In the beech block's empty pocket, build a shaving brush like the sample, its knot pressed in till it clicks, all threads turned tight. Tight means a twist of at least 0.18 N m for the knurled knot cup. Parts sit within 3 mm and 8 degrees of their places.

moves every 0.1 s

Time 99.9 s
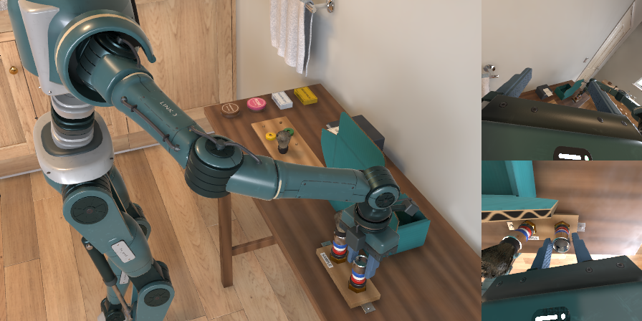C538 R562721439500600500564500423039e489647431 L476609619589506455457477413110e368648664

R500500500500466499500
R500500500500489500461
R500500500500515501500
R500500500500534501500e500496500
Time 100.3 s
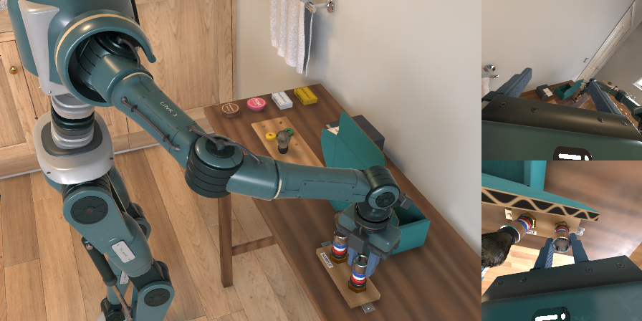C538 R562721440500600500568500427031e489647431 L476609619589506455457477413110e368648664

R500500500500544500500
R500500500499545500500
R500500500499545501500
R500500500499544501500
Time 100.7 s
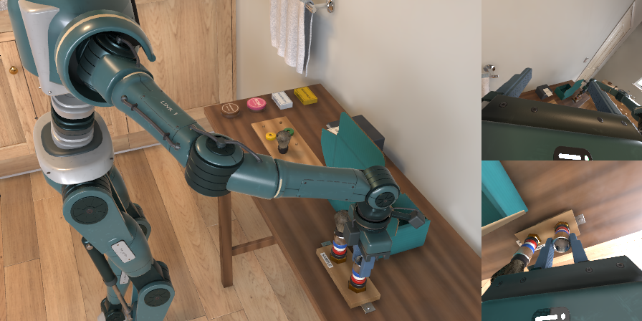C538 R562721440500600500510500401031e489646431 L476609619589506455457477413110e368648664

R500500500500534501500
R499500500500523501500
R499500500500518501500
R499500500499516500500
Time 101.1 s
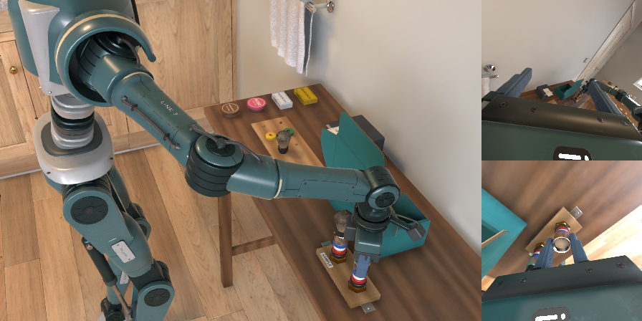C538 R562721440500600500476500403031e489646431 L476609619589506455457477413110e368648664

R499500500500510500500
R499500500500504501500
hold
hold
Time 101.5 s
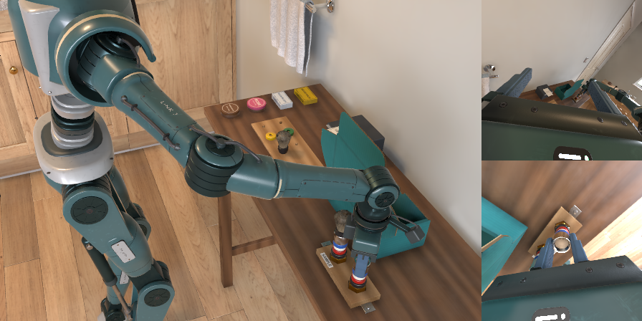C538 R562721440500600500470500405031e489646431 L476609619589506455457477413110e368648664

R499500500500477500510
R499500500501455500508
R500500500501444500500
R501500500501444499500
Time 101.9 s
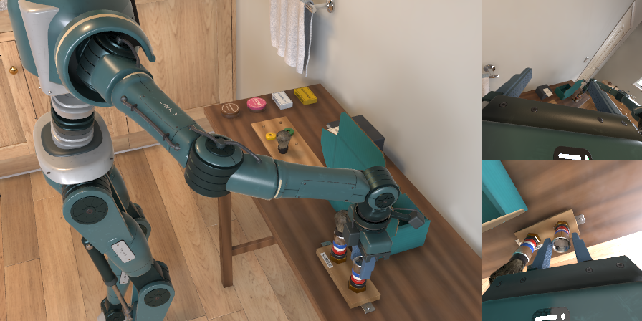C538 R562721440500600500529500404039e489646431 L476609619589506455457477413110e368648664

R501500500501443499500
R500500500500447499500
R500500500500465500500
R500500500500488500461
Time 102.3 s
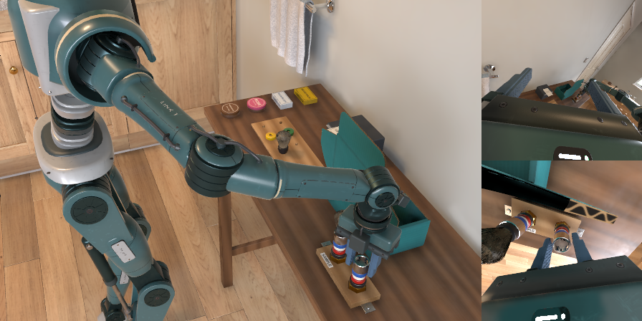C538 R562721440500600500578500437039e489646431 L476609619589506455457477413110e368648664

R500500500500505500500
R500500500500514500500
R500500500500518500500
R500500500500519500500
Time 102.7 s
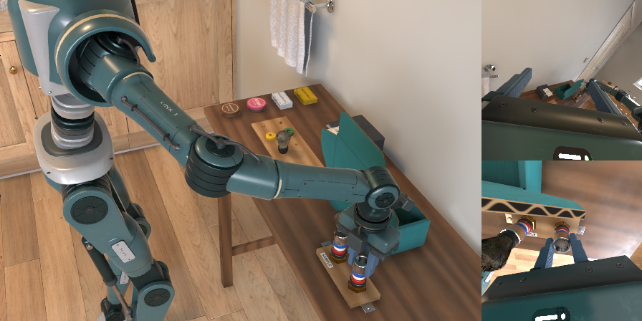C538 R562721440500600500565500424031e489647431 L476609619589506455457477413110e368648664

R500500500500519500500
R500500500500519501500
R500500500500519501500
R500500500499519501500
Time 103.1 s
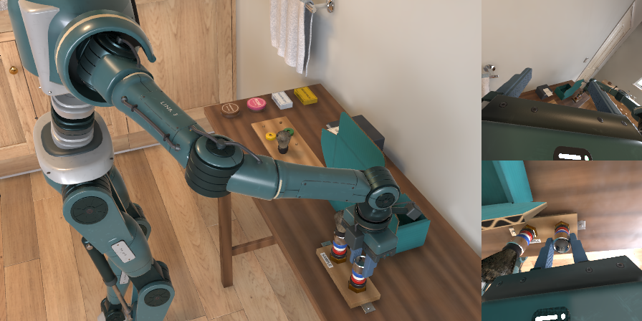C538 R562721440500600500542500409031e489647431 L476609619589506455457477413110e368648664

R499500500499519500500
R499500500500518500500
R499500500500518500500
R500500500500518501500
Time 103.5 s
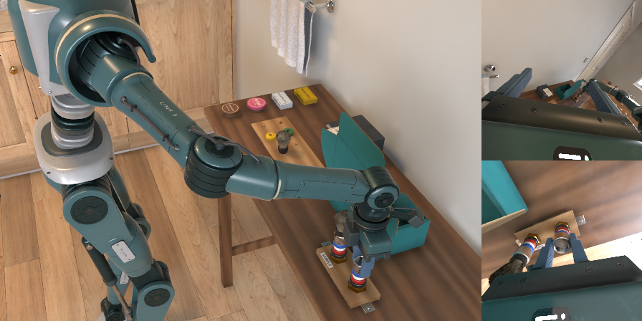C538 R562721440501600500520500402031e489647431 L476609619589506455457477413110e368648664

R500500500500519501500
R500500500500519501500
R499500500500518501500
R499500500500518501500
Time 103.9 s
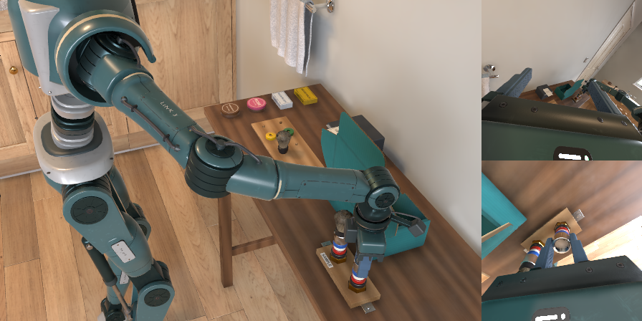C538 R562721440500600500493500400031e489647431 L476609619589506455457477413110e368648664

R499500500500519501500
R499500500499517501500
R499500500500511501500
R499500500500501501510
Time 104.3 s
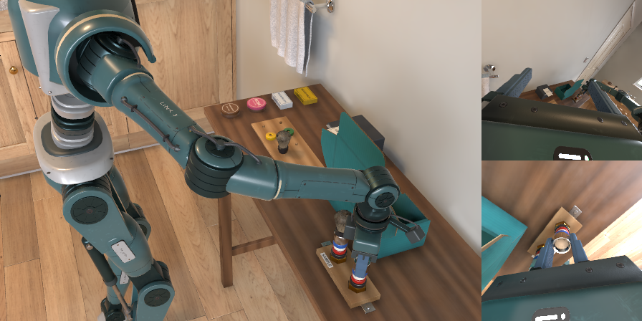C538 R562721440500600500471500404031e489647431 L476609619589506455457477413110e368648664

R499500500500478500508
R500499500500457499500
R500499500501446499500
R501500500501444500500
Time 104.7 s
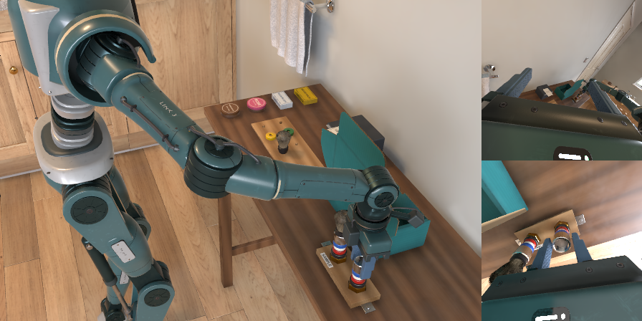C538 R562721440500600500530500405039e489647431 L476609619589506455457477413110e368648664

R500500500501444500500e502497501
R500500500501447499500
R500500500501466499500
R500500500500488500461
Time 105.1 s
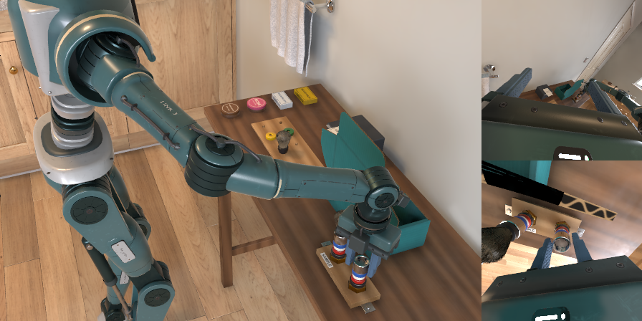C538 R562721440500600500578500438038e489646431 L476609619589506455457477413110e368648664

R500500500500505500500
R500500500500514500500
R500500500500518500500
R500500500499519500500
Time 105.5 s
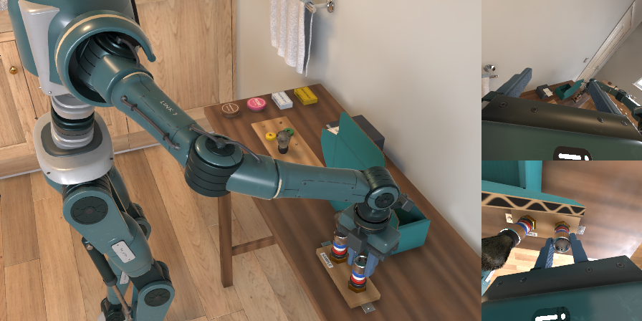C538 R562721439500600500568500426031e489646431 L476609619589506455457477413110e368648664

R500500500499519501500
R500500500500519501500
R500500500500519500500
R500500500500519500500
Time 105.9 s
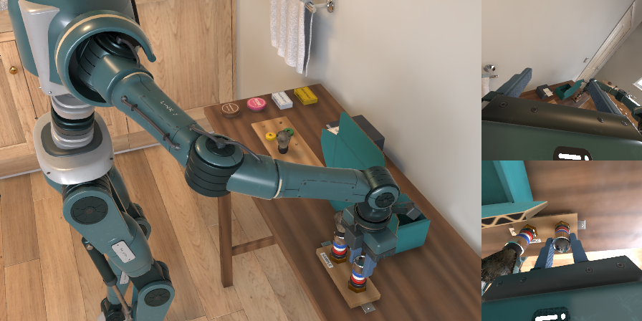C538 R562721440500600500542500409031e489646431 L476609619589506455457477413110e368648664

R500500500500519500500
R500500500500519501500
R500500500499518501500
R500500500499518501500
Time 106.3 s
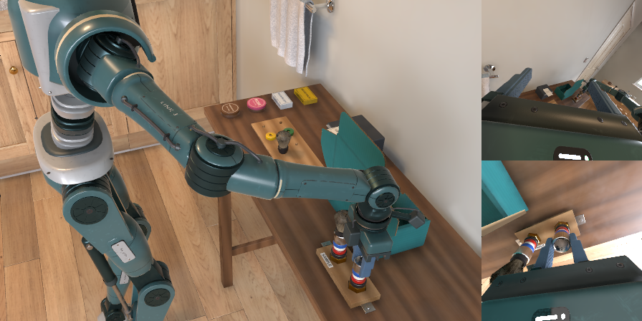C538 R562721440500600500520500402031e489646431 L476609619589506455457477413110e368648664

R500500500500518500500
R500500499500519500500
R500500499500519500500
R500500500499518501500
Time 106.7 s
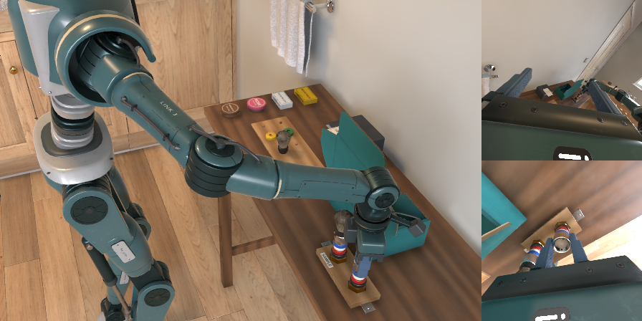C538 R562721440500600500493501400031e489647431 L476609619589506455457477413110e368648664

R500500500499518501500
R500500500499518501500
R499500499500512500500
hold
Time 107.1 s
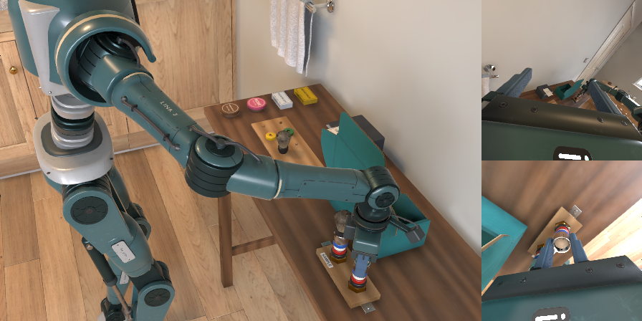C538 R562721440501600500471501404031e489647431 L476609619589506455457477413110e368648664

hold
hold
R500500500500478500510
R500500500500456500508
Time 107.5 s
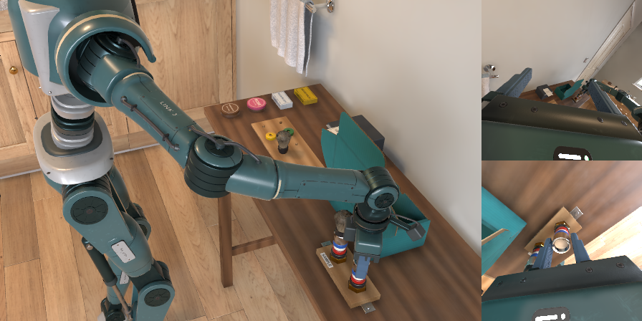C538 R562721439500600500490500400040e489647431 L476609619589506455457477413110e368648664

R500500500500445500500
R500500501500444499500
R500500501501444499500
R500500500501447499500
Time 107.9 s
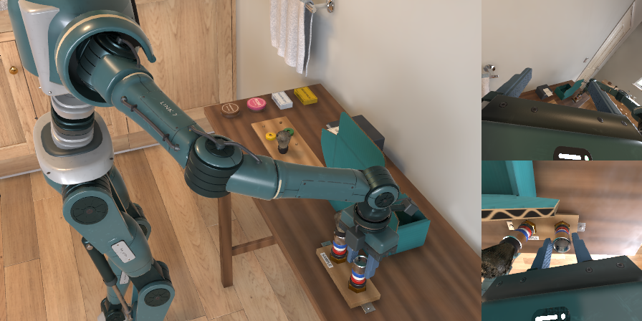C538 R562721440500600500564500423039e489647431 L476609619589506455457477413110e368648664

R500500500501466500500
R500500500500488500461
R500500500500505500500
R500500500500514500500
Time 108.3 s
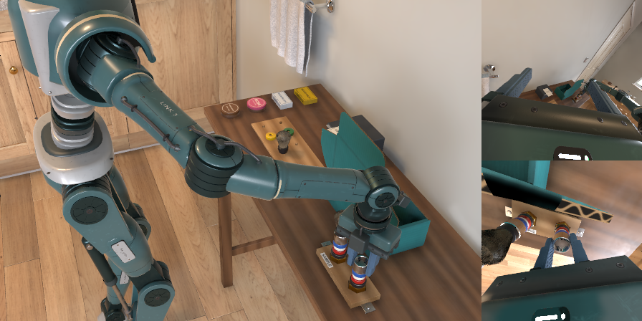C538 R562721440500600500576500435032e489647431 L476609619589506455457477413110e368648664

R500500500500518500500
R500500500499519500500
R500500500499520501500
R500500499500519501500
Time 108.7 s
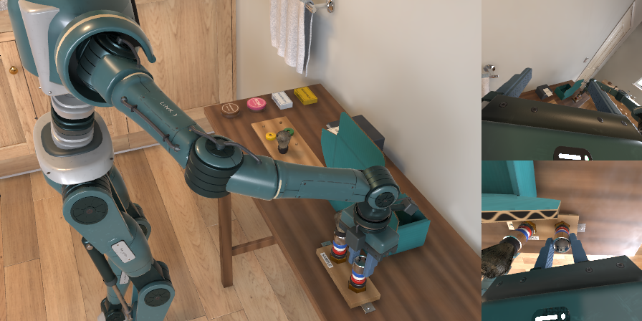C538 R562721440500600500554500416031e489647431 L476609619589506455457477413110e368648664

R500500499500515500500
R500500500500499500500
hold
hold
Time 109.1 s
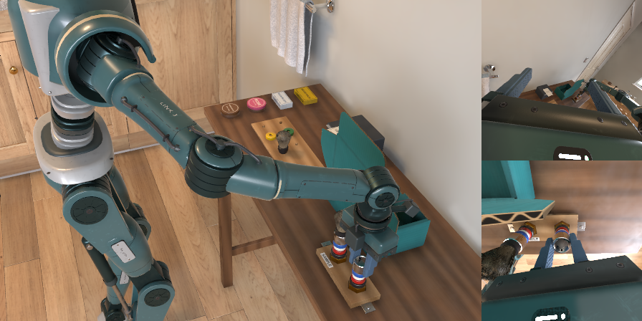C538 R562721440500600500553500415031e489647431 L476609619589506455457477413110e368648664

hold
hold
R500500500500500500511
hold
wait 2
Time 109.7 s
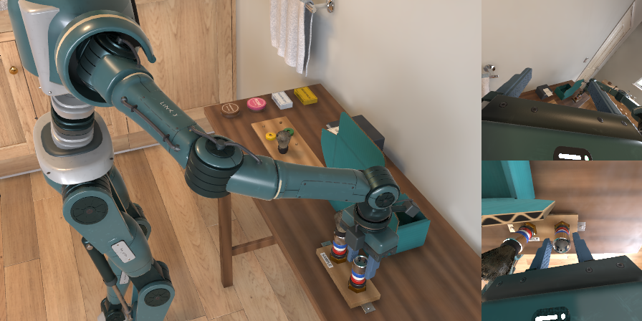C538 R562721440500600500552500415042e489647431 L476609619589506455457477413110e368648664

hold
R500494500
R500486500
R500471501
R500457504500500500512
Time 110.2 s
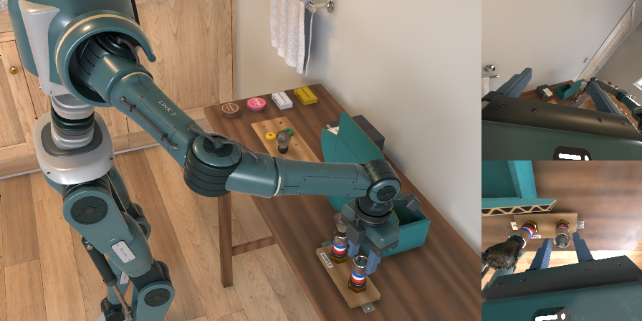C538 R562717440500600500552500415042e488645430 L476609619589506455457477413110e368648664

R500453510
R499459517
R497470523500499500500
R495478528
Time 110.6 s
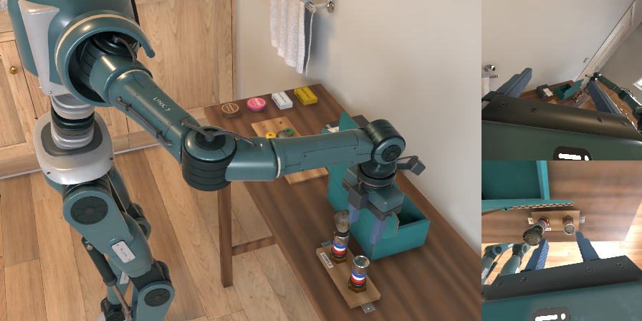C538 R561698446501600500553500415054e488640428 L476609619589506455457477413110e368648664

R489483536500499501500
R483486545
R478488550500499500500
R476491550
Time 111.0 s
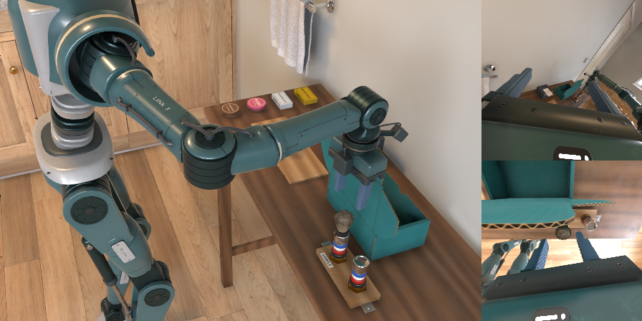C538 R555692464500600500554500416054e488640429 L476609619589506455457477413110e368648664

R475493550500499501500
R474494550500499501500
R474494551
R474495551
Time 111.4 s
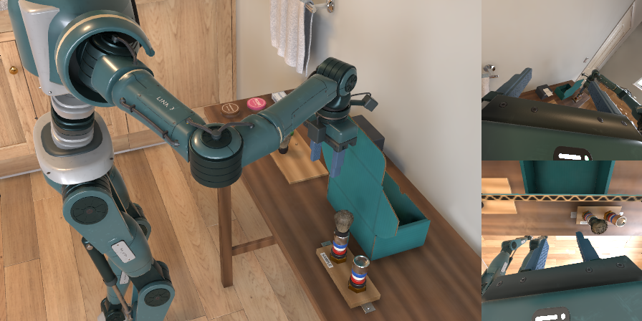C538 R544689485501600500555499416054e491641432 L476609619589506455457477413110e368648664

R476498551500499501500e517505519
R478501551
R481506553
R484511553501499500500
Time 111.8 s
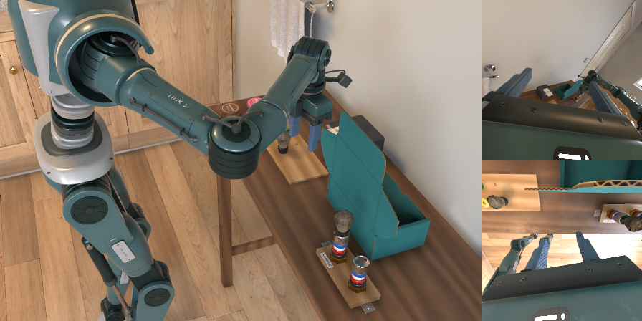C538 R535689506500600500555500417054e499644441 L476609619589506455457477413110e368648664

R488516553
R491520552
R495524551500499501500
R497527550
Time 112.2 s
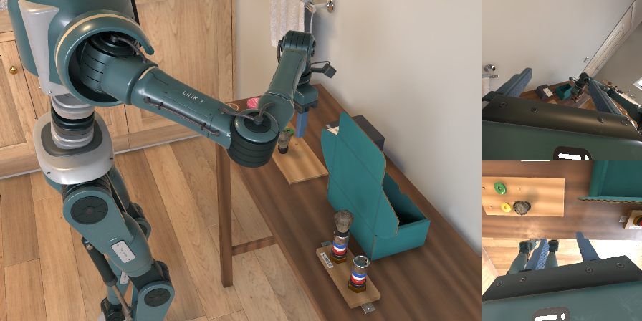C538 R531697528500600500556500417054e506651458 L476609619589506455457477413110e368648664

R498529550
R498529549
R498530547
R498532543501499500500
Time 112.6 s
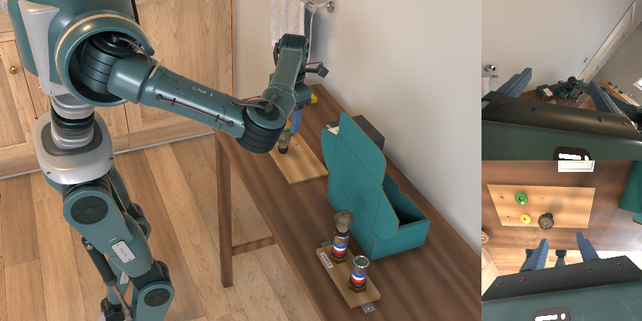C538 R531709548500600499557500418054e509658476 L476609619589506455457477413110e368648664

R499530530
R500524514
R500514503
R500506500
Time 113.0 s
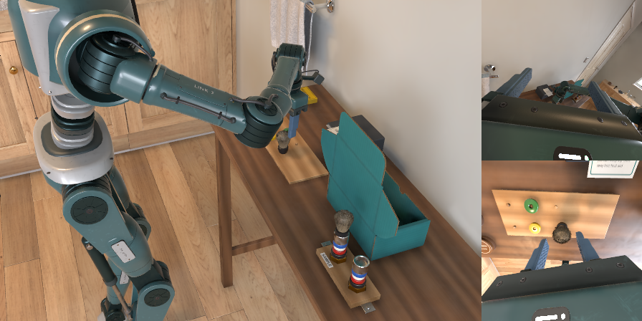C538 R530719556500600500558500418054e508662484 L476609619589506455457477413110e368648664

hold
hold
R501504500
R501509500
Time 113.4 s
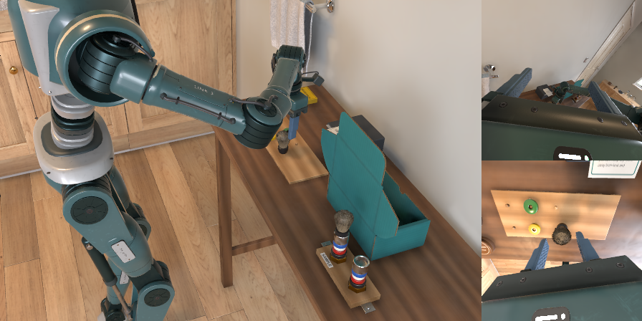C538 R530721556500600500558500418054e508662484 L476609619589506455457477413110e368648664

R501515500
R501517500
R500516499
R500513500
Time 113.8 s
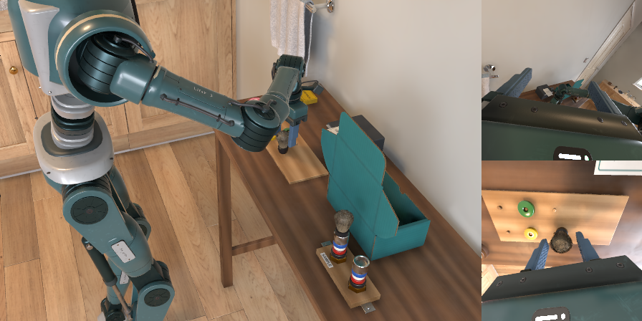C538 R531727556500600500558500419054e507665485 L476609619589506455457477413110e368648664

R500507500
hold
hold
R500500500500501500460
R500500500500500500460
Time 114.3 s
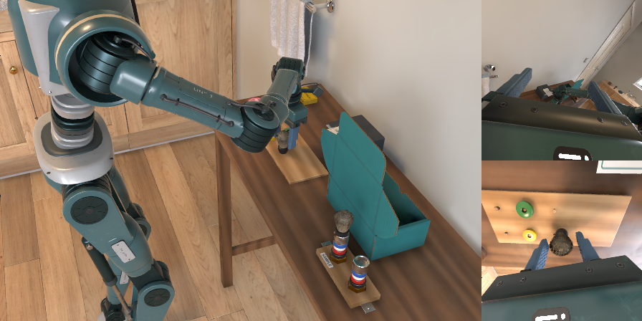C538 R531728556500600500558500418054e507665485 L476609619589506455457477413110e368648664

R500500500500500500460
R500500500500500500460
R500500500500500500490
R500500500500500500490
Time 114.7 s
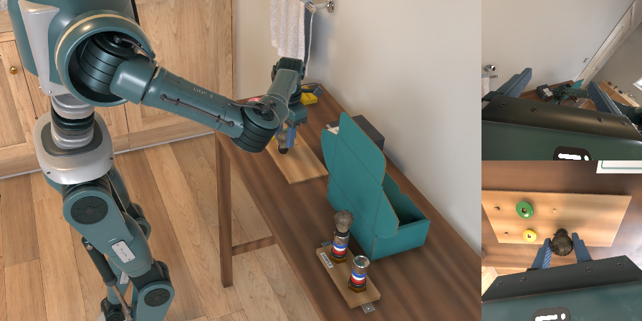C538 R531728556500600500558500418039e507665485 L476609619589506455457477413110e368648664

R500495500500500500490
R500488500
R502478492
R504471477
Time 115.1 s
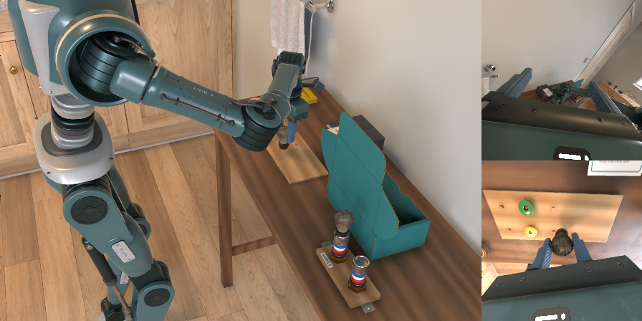C538 R531722554500600500558500418038e507664484 L476609619589506455457477413110e368648664

R506468463
R507470454
R507473451
R507474451
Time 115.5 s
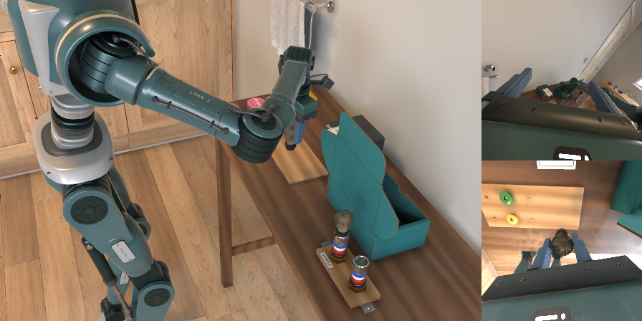C538 R534710536500600501557500418038e507657467 L476609619589506455457477413110e368648664

R507475450499500500500
R508476449
R509478448
R509479448500499500500
